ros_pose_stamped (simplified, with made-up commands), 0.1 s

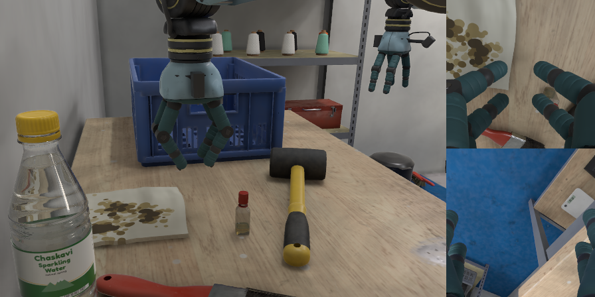R 505 -236 120, 0 0 -100, 0 100 0, 112, tips 19 -66 131, 19 66 131, -19 66 131, -19 -66 131. L 522 458 98, -1 -1 -100, -52 -85 1, 23, tips 19 20 131, 19 -20 131, -19 -20 131, -19 20 131. Camera 119 844 296, 63 -71 -32, -74 -67 2
right_pose: {position: {x: 0.5050, y: -0.2359, z: 0.1196}, orientation: {x: -0.001, y: -1.000, z: 0.001, w: 0.001}}
right_gripper: {position: 0.1117}
right_thumb: {thumb_x: 0.0186, thumb_y: -0.0658, thumb_z: 0.1312}
right_index: {index_x: 0.0186, index_y: 0.0657, index_z: 0.1312}
right_middle: {middle_x: -0.0186, middle_y: 0.0657, middle_z: 0.1312}
right_ring: {ring_x: -0.0186, ring_y: -0.0657, ring_z: 0.1312}
left_pose: {position: {x: 0.5215, y: 0.4580, z: 0.0985}, orientation: {x: 0.963, y: -0.269, z: -0.003, w: 0.004}}
left_gripper: {position: 0.0233}
left_thumb: {thumb_x: 0.0186, thumb_y: 0.0195, thumb_z: 0.1311}
left_index: {index_x: 0.0186, index_y: -0.0199, index_z: 0.1312}
left_middle: {middle_x: -0.0186, middle_y: -0.0200, middle_z: 0.1312}
left_ring: {ring_x: -0.0186, ring_y: 0.0199, ring_z: 0.1312}

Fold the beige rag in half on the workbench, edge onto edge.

right_pose: {position: {x: 0.5051, y: -0.2359, z: 0.1195}, orientation: {x: -0.001, y: -1.000, z: 0.000, w: 0.000}}
left_pose: {position: {x: 0.5411, y: 0.4665, z: 0.0845}, orientation: {x: 0.952, y: -0.305, z: 0.001, w: 0.000}}
left_gripper: {position: 0.0240}
left_thumb: {thumb_x: 0.0186, thumb_y: 0.0198, thumb_z: 0.1311}
left_index: {index_x: 0.0186, index_y: -0.0205, index_z: 0.1313}
left_middle: {middle_x: -0.0186, middle_y: -0.0205, middle_z: 0.1313}
left_ring: {ring_x: -0.0186, ring_y: 0.0205, ring_z: 0.1313}
